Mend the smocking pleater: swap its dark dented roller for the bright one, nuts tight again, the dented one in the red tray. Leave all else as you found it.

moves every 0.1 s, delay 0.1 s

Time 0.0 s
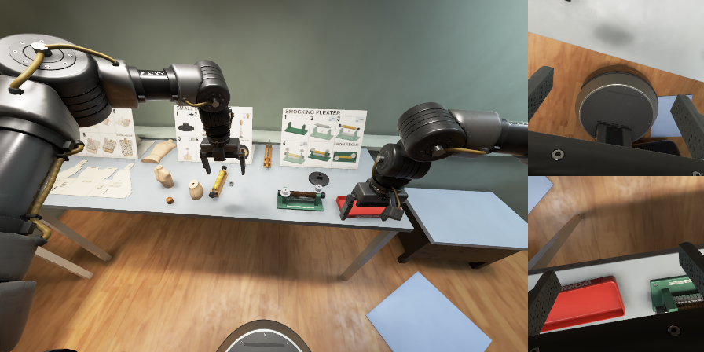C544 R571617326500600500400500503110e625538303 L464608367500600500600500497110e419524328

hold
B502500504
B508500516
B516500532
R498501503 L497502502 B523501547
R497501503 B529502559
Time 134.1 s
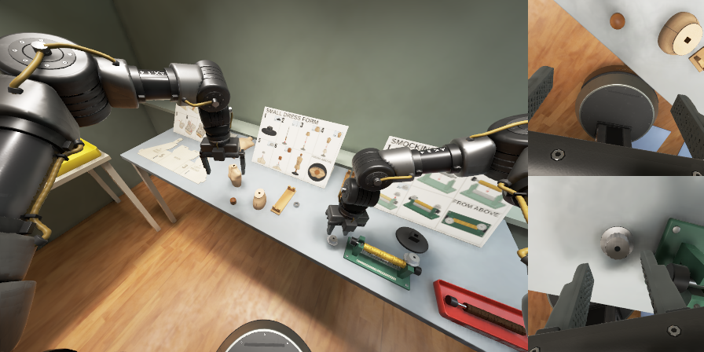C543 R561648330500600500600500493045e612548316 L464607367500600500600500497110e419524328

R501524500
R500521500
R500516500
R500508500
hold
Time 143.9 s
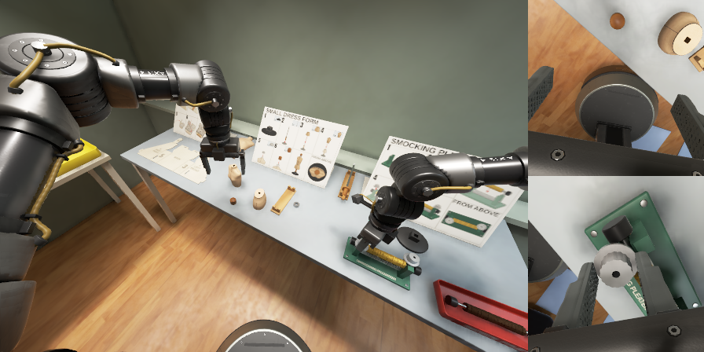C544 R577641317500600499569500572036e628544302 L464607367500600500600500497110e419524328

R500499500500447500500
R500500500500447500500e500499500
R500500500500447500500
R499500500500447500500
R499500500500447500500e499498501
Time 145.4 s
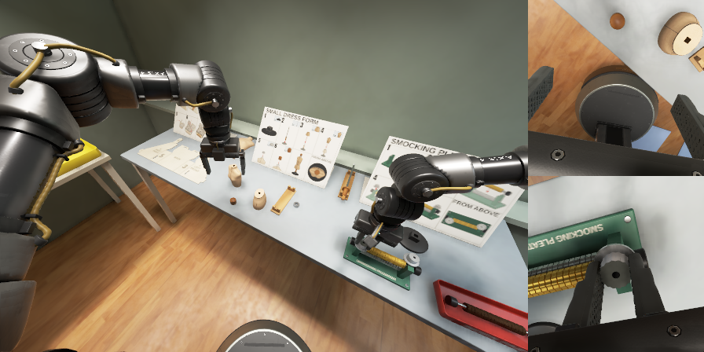C544 R577641317500600500416500554024e627543302 L464608367500600500600500497110e419524328

R500500499500524500500e500498500
R500500499500545500500
R500500499500555500500
R500500500500556500500e501500500
R500500500500557500500
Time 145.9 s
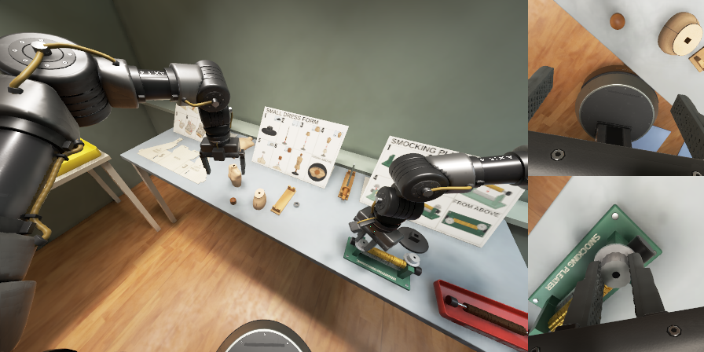C544 R577641317500600500466500594024e627543302 L464608367500600500600500497110e419524328

R500500500500557500500
R500500499500557500500e502500499
R500500499500556500500
R500500499500556500500
R500500499500557500500e501499499
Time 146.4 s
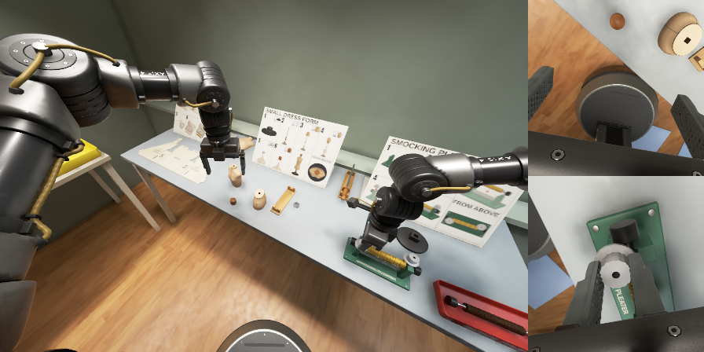C544 R577642317500600500564500577024e628543302 L464608367500600500600500497110e419524328

R500500500500557500500
R500500500500557500500
R500500500500557500500e500500500
R500500500500557500500
R500500500500557500500
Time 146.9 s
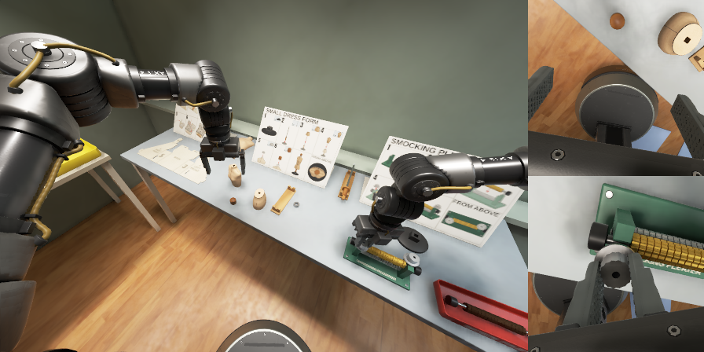C544 R577642317500600500596500473024e628544302 L464608367500600500600500497110e419524328

R500500500500557500500
R500500500500557500500e500498500
R500500500500556500500
R500500500500556500500
R500500500500557500500
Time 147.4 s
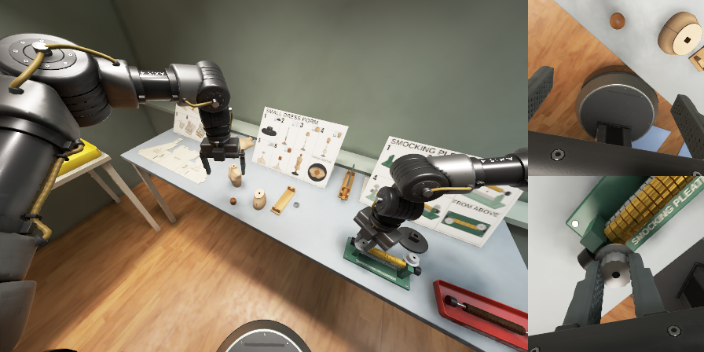C544 R577642317499600500535500406024e628544302 L464608367500600500600500497110e419524328

R500500500500557500500e498499501
R500500500500557500500
R500500500500557500500
R500500500500557500500
R500500500500557500500e499499501
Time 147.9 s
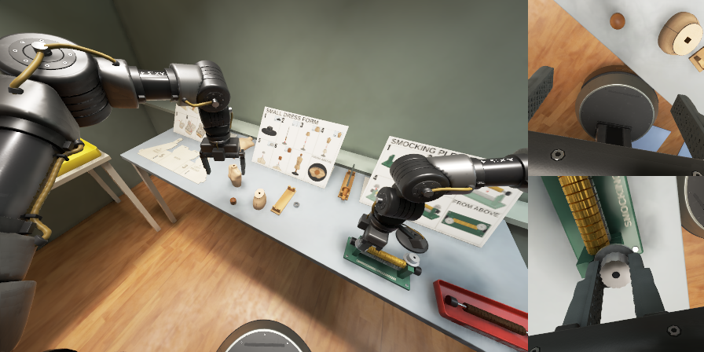C544 R577642317500600500428500430024e628545301 L464608367500600500600500497110e419524328

R500500500500553500500
R500500500500533500500
R500500500500513500500
hold
hold
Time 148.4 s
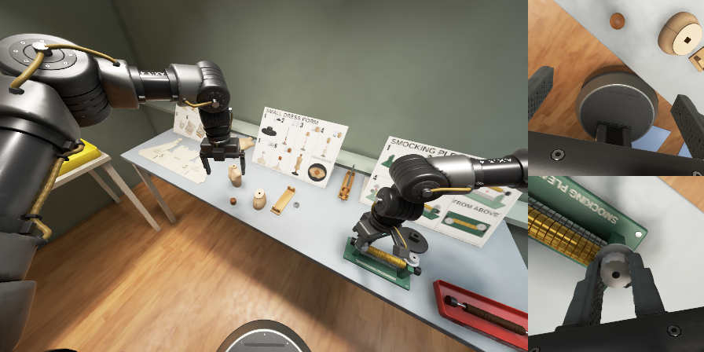C544 R577642317500600500403500474024e628545302 L464608367500600500600500497110e419524328

R500500500500499500512
hold
hold
hold
R500499499500497500500
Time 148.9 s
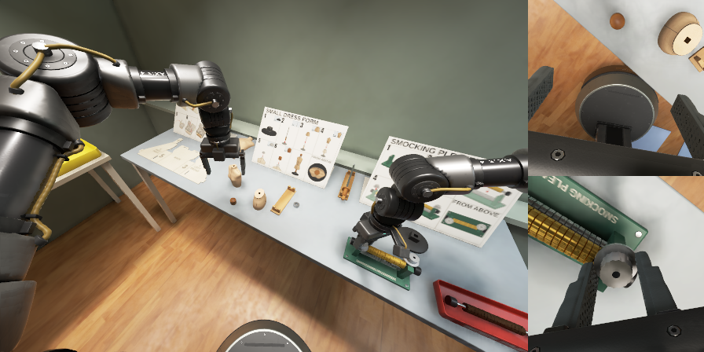C544 R577642317500600500404500474036e628545302 L464608367500600500600500497110e419524328

R500499499500479500500
R500500500500459500500
R500500500500449500500e497498501
R500500500500446500500
R500500500500447500500
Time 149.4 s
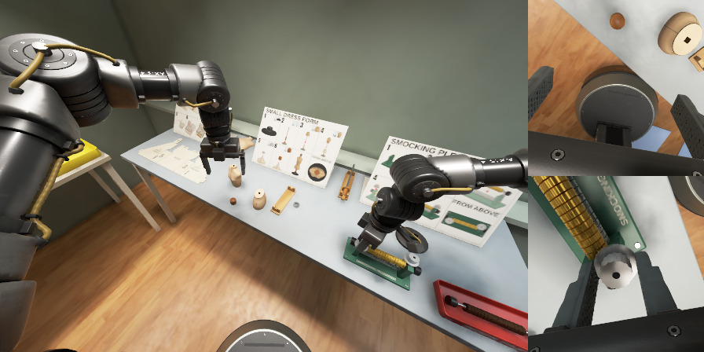C544 R577642317500600500443500418036e628544301 L464608367500600500600500497110e419524328

R500500500500447500500
R500500500500447500500e498498501
R500500500500446500500
R500499500500446500500
R500499500501447500500e499499500
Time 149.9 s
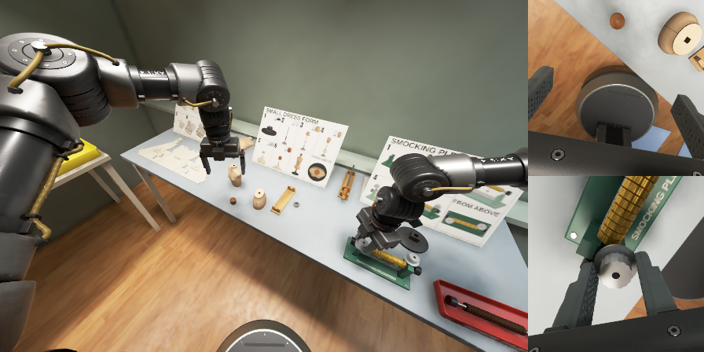C544 R577641317500600500527500404036e628544301 L464607367500600500600500497110e419524328

R500500499501447500500
R500500500500447500500
R500500500500447500500e498498501
R500500500500446500500
R499500500500447500500
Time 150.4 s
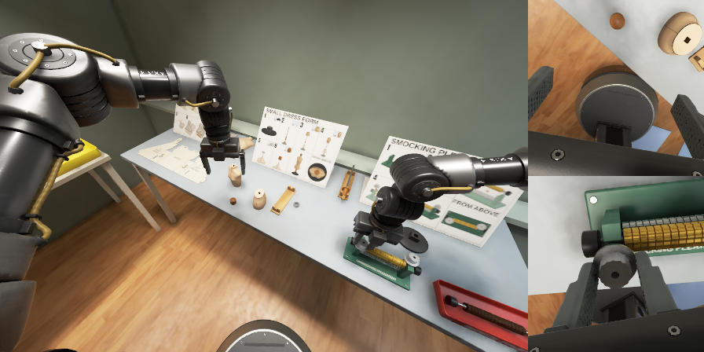C544 R577642317500600500595500469036e628544302 L464608367500600500600500497110e419524328

R500500500500447500500
R500499500500447500500e498497501
R500499500500447500500
R500500500500447500500
R500500499500447500500
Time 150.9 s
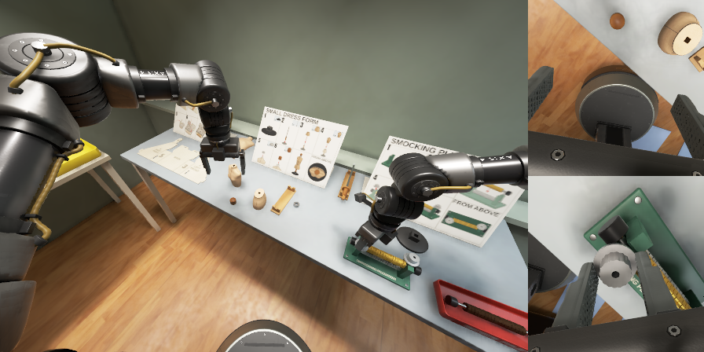C544 R577641317500600500578500562036e628543302 L464607367500600500600500497110e419524328

R500500500500447500500e501498500
R500500500500447500500
R500500500500447500500e498497501
R499500500500447500500
R499499500500447500500
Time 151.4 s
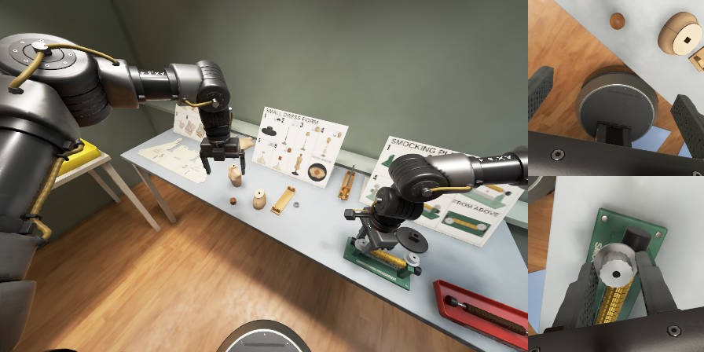C544 R577642317501600500492500600036e627543302 L464608367500600500600500497110e419524328

R500500499500447500500
R501500500500447500500e499498500
R500500500499450500500
R500500500499469500500
R500500499500488500500
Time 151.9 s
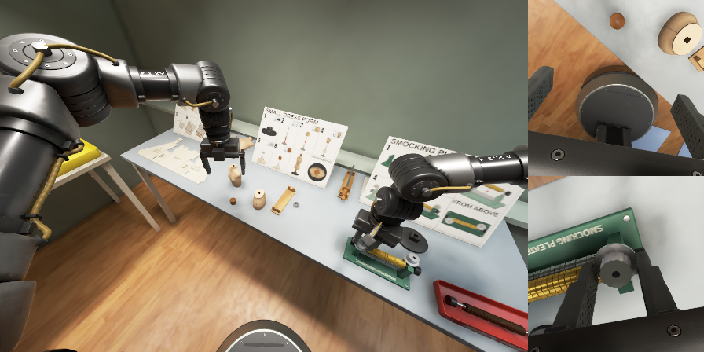C543 R576642317500600500415500553036e627542302 L464608367500600500600500497110e419524328

hold
R500500500500500500464
hold
hold
hold
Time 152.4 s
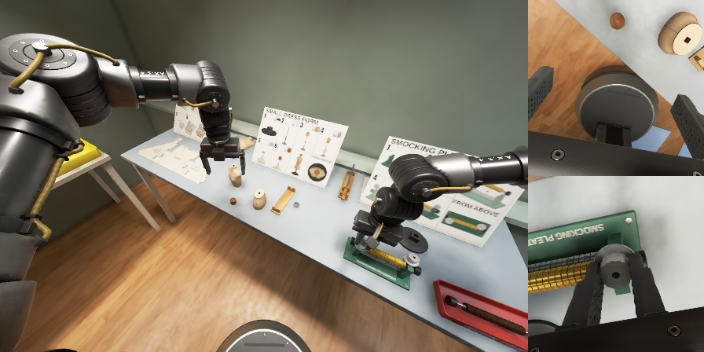C544 R577642317500600500413500550024e627543302 L464608367500600500600500497110e419524328

R500500500500504500500
R500500500500522500500
R500500500500542500500
R500500500500552500500e500499500
R500500500500553500500
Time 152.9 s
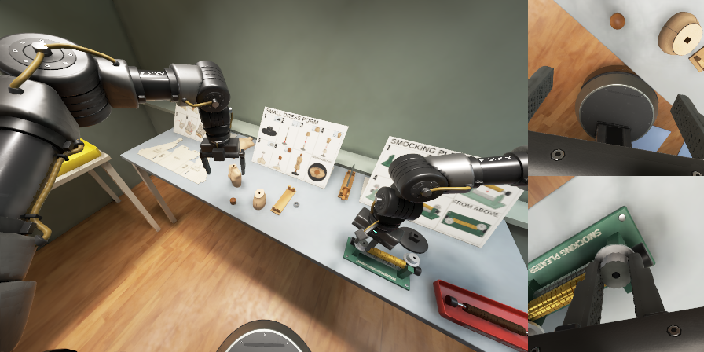C544 R577642317500600500440500580024e628543302 L464608367500600500600500497110e419524328

R500500500500554500500
R500500500500554500500e502500499
R500500499500554500500
R500500499500554500500
R500500499500555500500e499500500
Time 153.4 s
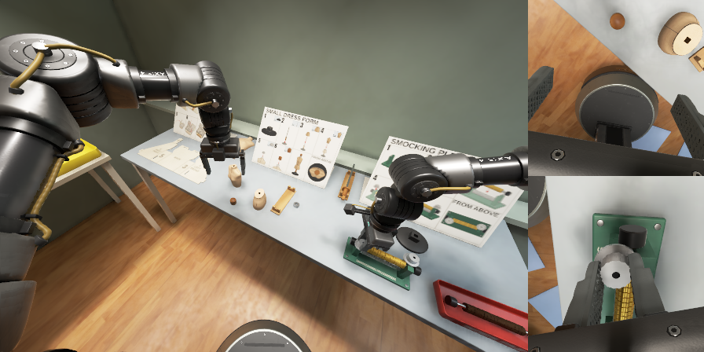C544 R577642317500600500534500594024e628543302 L464608367500600500600500497110e419524328

R500500499500554500500
R500500499500553500500
R500500499500554500500
R500500499500554500500e500499500
R500500499500554500500
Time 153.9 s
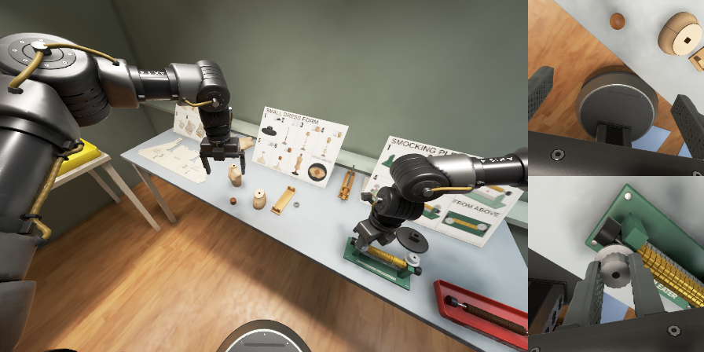C544 R577642317500600500597500522024e628544301 L464607367500600500600500497110e419524328

R500500499500553500500
R500500499500553500500
R500500499500554500500e498500501
R500500499500554500500
R500500499500554500500
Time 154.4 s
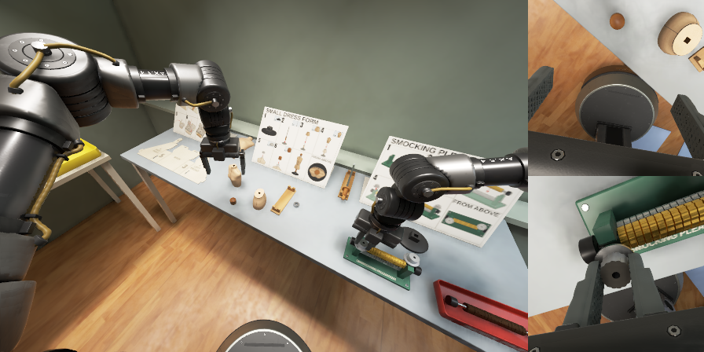C544 R577642317500600500572500431024e628544302 L464608367500600500600500497110e419524328

R500500499500554500500e500501500
R500500499500554500500
R500500499500553500500
R500500500500554500500e501499500
R500500500500554500500
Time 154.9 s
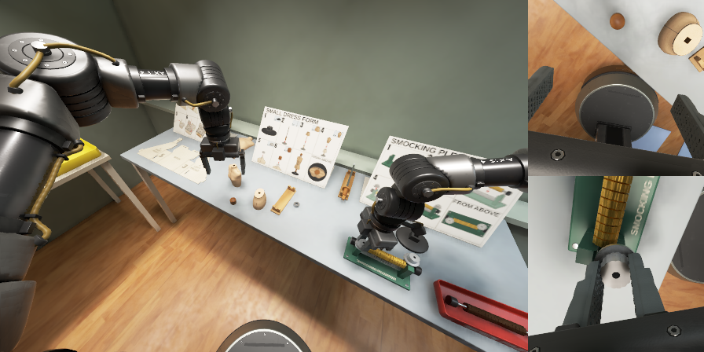C544 R577642317500600500482500402024e628545301 L464607367500600500600500497110e419524328

R500500500500554500500
R500500500500554500500e501498500
R500500500500553500500
R500500500500550500500
R500500500500532500500
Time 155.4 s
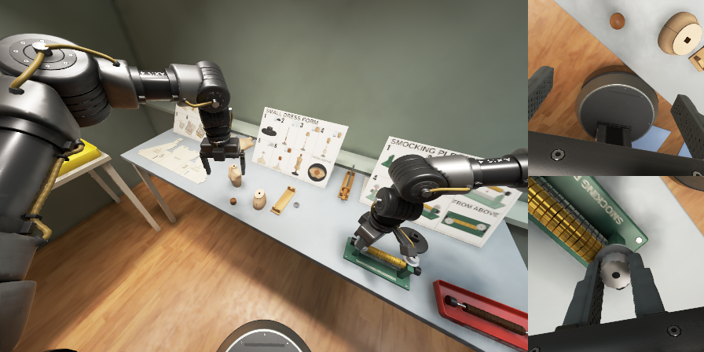C544 R577642317500600500408500461024e628545302 L464608367500600500600500497110e419524328

R500500500500512500500
hold
hold
R500500500500500500512
hold
hold
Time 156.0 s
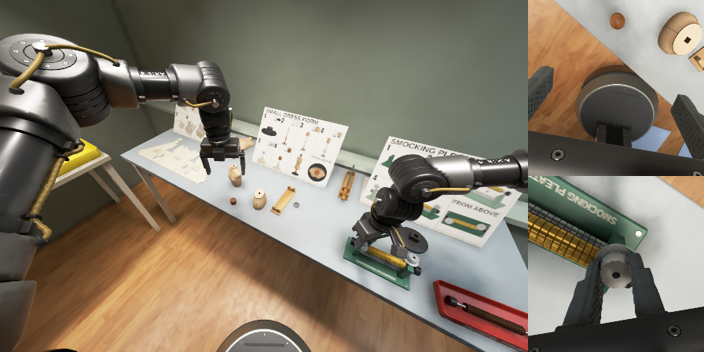C544 R577642317500600500402500479024e628545302 L464608367500600500600500497110e419524328

hold
R500499500500496500500
R500499500500478500500
R500500500500458500500e500498500
R500500499500449500500
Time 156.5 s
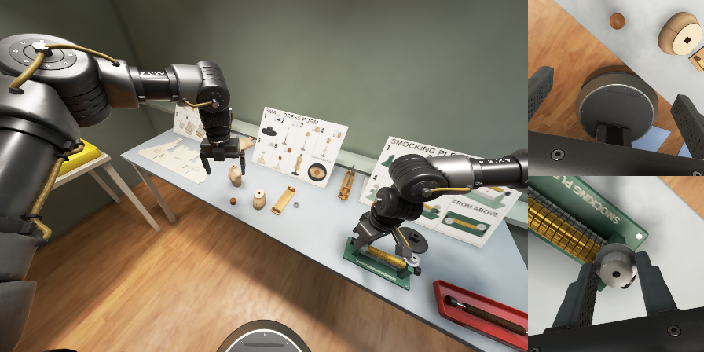C544 R577642317500600500409500458036e628545302 L464608367500600500600500497110e419524328

R500500500500447500500
R500500500500446500500e500499500
R500500500500447500500
R500499500500447500500
R500500499500447500500e499499500
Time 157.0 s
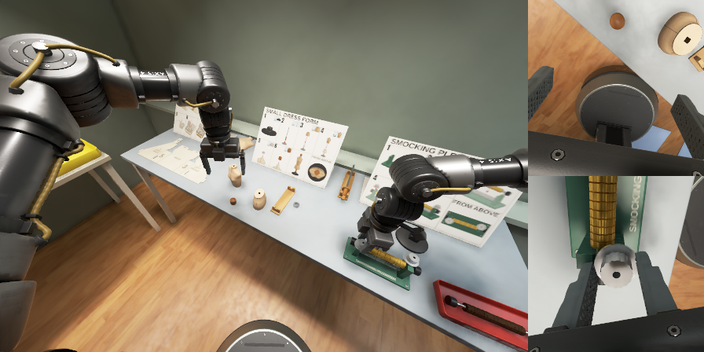C544 R577642317500600500494500400036e628545302 L464608367500600500600500497110e419524328

R500500499500447500500
R500500500500447500500
R500500500500447500500e499498501
R500500500500447500500
R499499500500447500500
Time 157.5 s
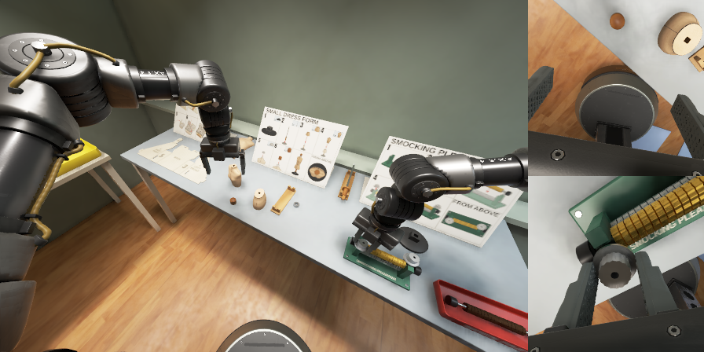C544 R577642317500600500573500432036e628544302 L464608367500600500600500497110e419524328

R499500500500447500500
R500500500500446500500e500498500
R501500500500446500500
R500499500500447501500
R499500500500447501500e500498500
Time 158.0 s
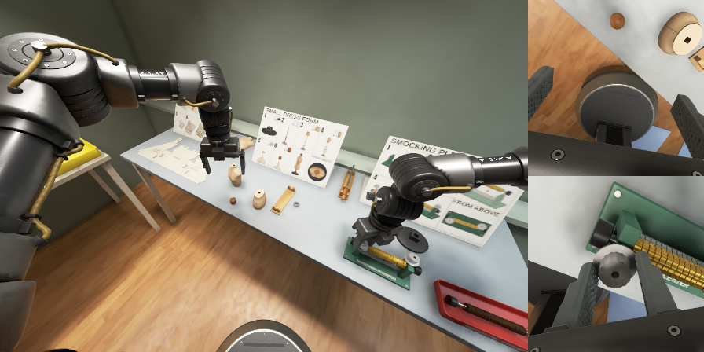C544 R577641317500600499595500532036e628544302 L464607367500600500600500497110e419524328

R500500500500447500500
R500500500500446500500
R500500500500446500500
R500500500500447500500e498498501
R500500500500447500500
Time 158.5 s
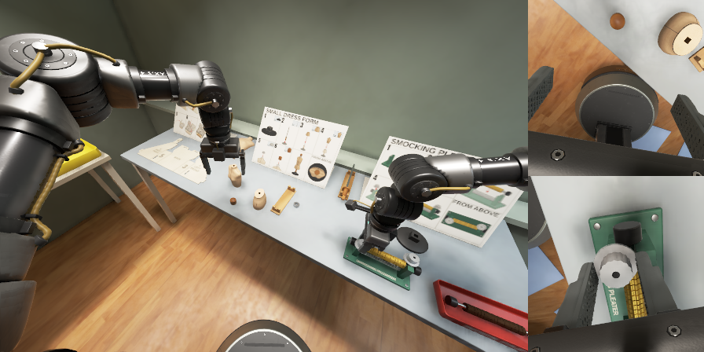C544 R577642317500600499526500597036e627543302 L464608367500600500600500497110e419524328

R500499500500448500500
R500499499500447500500e500498500
R500500499500446500500
R500500500500446500500
R500500500500450500500e499499500
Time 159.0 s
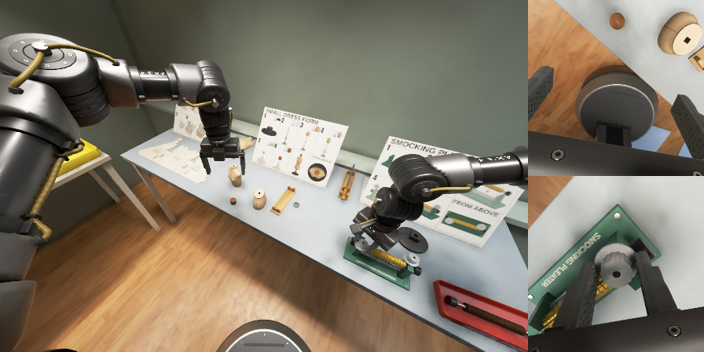C543 R577642317501600500442500581036e627543302 L464608367500600500600500497110e419524328

R500500500500469500500
R500500500500489500500
hold
R500500500500500500464
hold
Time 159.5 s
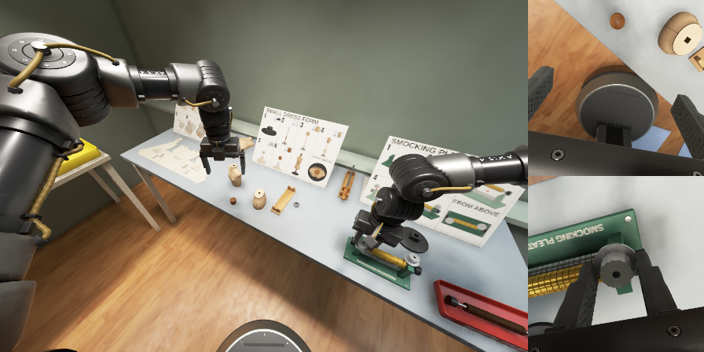C544 R577642317500600500416500554036e627542302 L464607367500600500600500497110e419524328

hold
hold
R500500499500504500500
R500500499500523500500
R500500499499544500500
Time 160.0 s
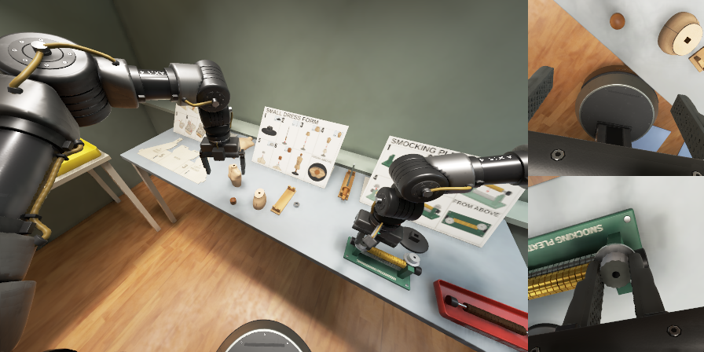C544 R577642317500600500419500559024e627542302 L464607367500600500600500497110e419524328

R500500499500555500500e501500500
R500500499500557500500
R500500499500557500500
R500500499500557500500e502500499
R500500500500557500500
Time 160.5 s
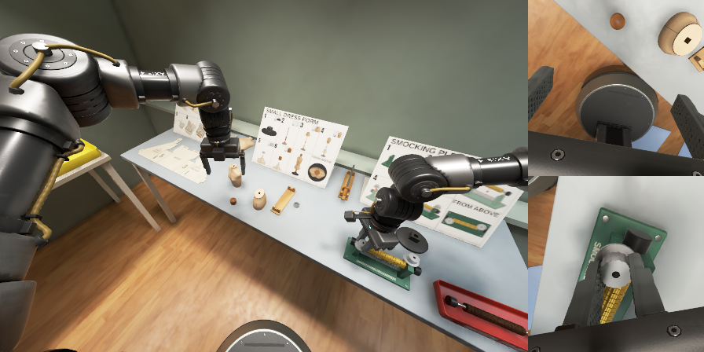C544 R577642317500600500506500600024e628544302 L464608367500600500600500497110e419524328

R500500500500557500500
R500500500500557500500e502499499
R500500500500557500500
R500500500500557500500
R500500500500556500500e502499499
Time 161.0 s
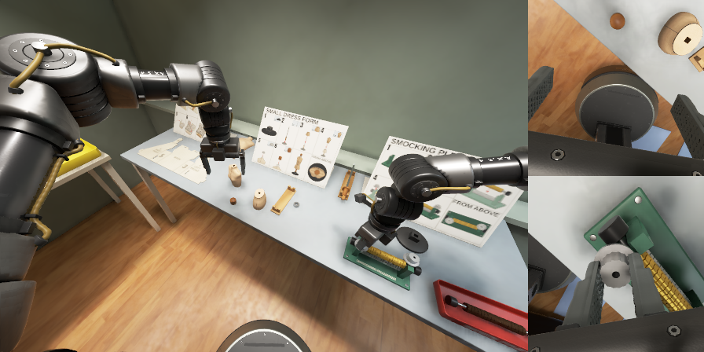C544 R577642317500600499589500545024e628544302 L464608367500600500600500497110e419524328

R500500500500557500500
R500500500500557500500
R500500500500558500500
R500500500500557500500e499500500
R500500500500556500500
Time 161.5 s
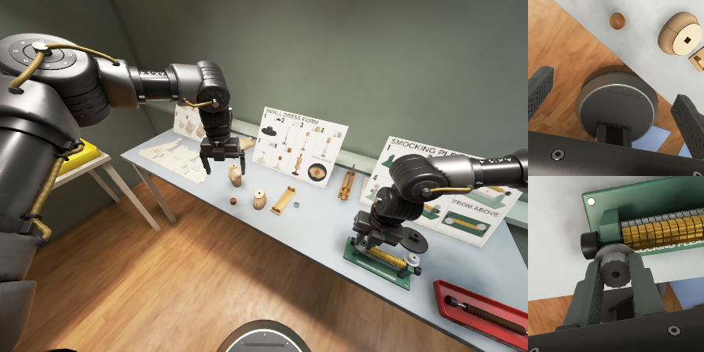C544 R576642317499600500583500445024e628545302 L464608367500600500600500497110e419524328

R500500500500557500500
R500500500500557500500e498499501
R500500500500557500500
R500500500500557499500
R500500500500557500500
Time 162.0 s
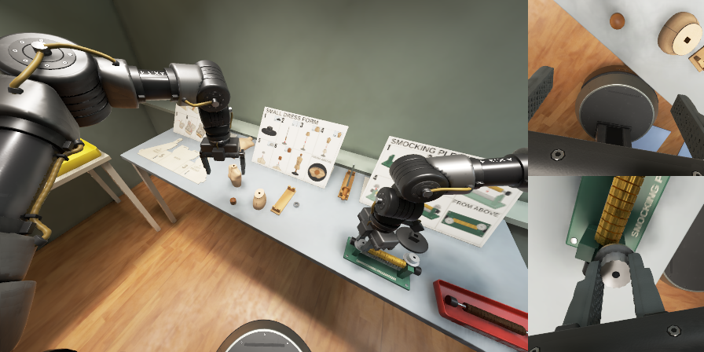C543 R577642317500600500494500400024e628544302 L464608367500600500600500497110e419524328

R500500500500557500500e500501500
R500500499500556500500
R500500499500557500500e498499501
R500500499500553500500
R500500499500534500500
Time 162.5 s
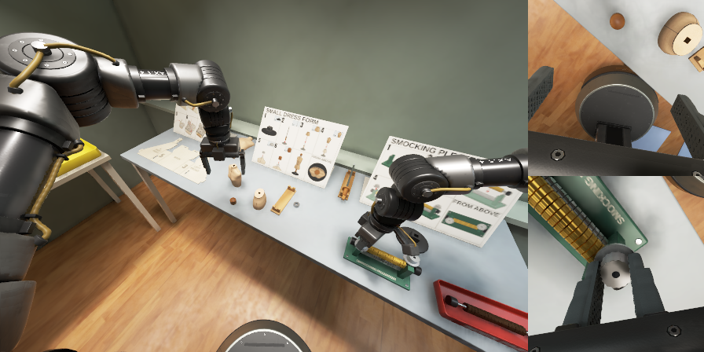C544 R577642317500600500411500454024e628545302 L464608367500600500600500497110e419524328

R500500499500513500500
hold
hold
R500500499500500500512
hold
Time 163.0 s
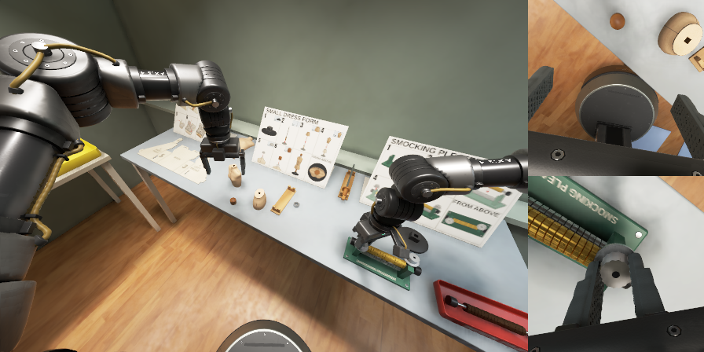C544 R577642317500600500403500474024e628545302 L464608367500600500600500497110e419524328

hold
hold
R500499500500496500500
R500499501500478500500
R500500501500458500500e500498500
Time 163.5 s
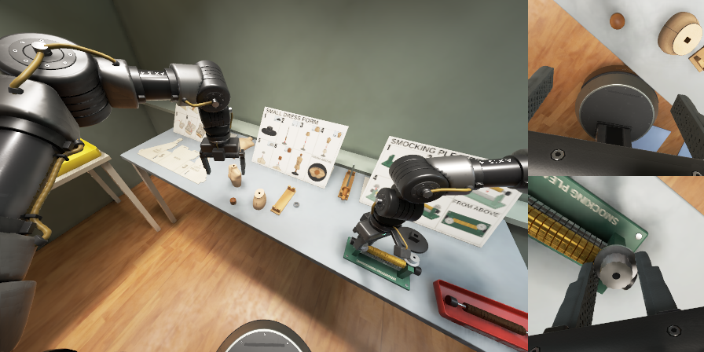C544 R577642317500600500405500468036e628545302 L464608367500600500600500497110e419524328

R500500500500448500500
R500500500500447500500
R500500499500447500500e500499500
R500500500500447500500
R500500500500447500500
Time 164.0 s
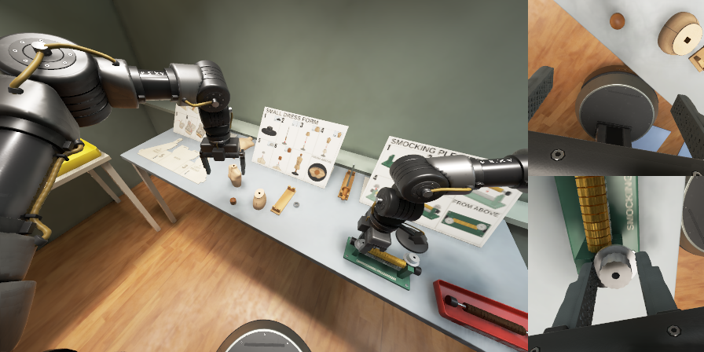C544 R577642317500600500470500404036e628545301 L464608367500600500600500497110e419524328

R500500500500448500500e498497501
R500500500501447500500
R499499500501446500500
R500499499500446500500
R500500500500447500500
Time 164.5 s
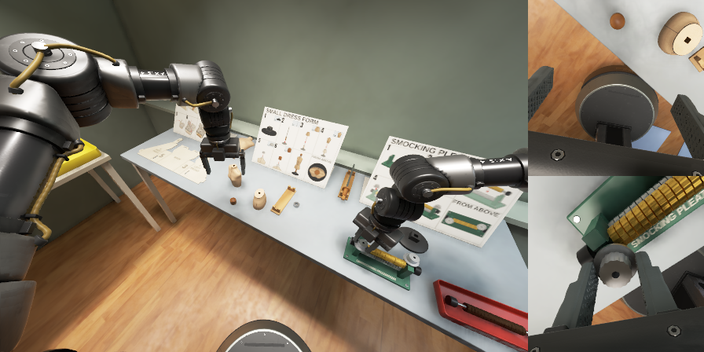C544 R577642317500600500563500422036e628544302 L464608367500600500600500497110e419524328

R500500500500447500500e498499501
R500500500500447500500
R500500500500446500500
R500500500500447500500e499498501
R500500500500447500500
